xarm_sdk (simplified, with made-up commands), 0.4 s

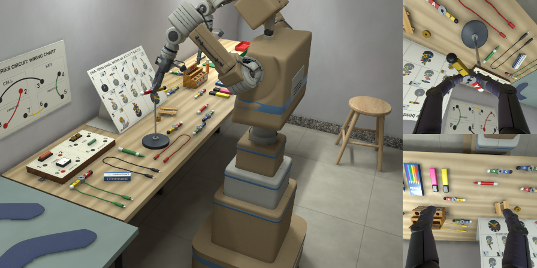R 376 -163 245, 0 0 -100, 0 100 0, 126, tips 0 -74 146, 0 74 147. L 394 280 239, 32 20 -93, -55 84 -1, 18, tips 0 17 145, 0 -18 146. Base. Camera -435 1622 910, 36 -79 -49, -90 -43 3
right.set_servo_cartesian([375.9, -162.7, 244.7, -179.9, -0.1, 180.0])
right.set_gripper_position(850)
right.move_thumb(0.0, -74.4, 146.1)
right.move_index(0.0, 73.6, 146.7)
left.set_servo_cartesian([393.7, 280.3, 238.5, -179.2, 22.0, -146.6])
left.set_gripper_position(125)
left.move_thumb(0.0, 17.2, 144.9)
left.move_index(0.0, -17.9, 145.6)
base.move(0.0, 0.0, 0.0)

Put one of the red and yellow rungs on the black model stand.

right.set_servo_cartesian([376.0, -162.5, 244.7, -179.9, -0.1, 180.0])
left.set_servo_cartesian([382.9, 289.7, 241.3, -179.2, 21.9, -128.5])
left.set_gripper_position(27)
left.move_thumb(0.0, -4.1, 135.2)
left.move_index(0.0, 14.2, 129.6)
base.move(0.2, 0.0, 0.0)
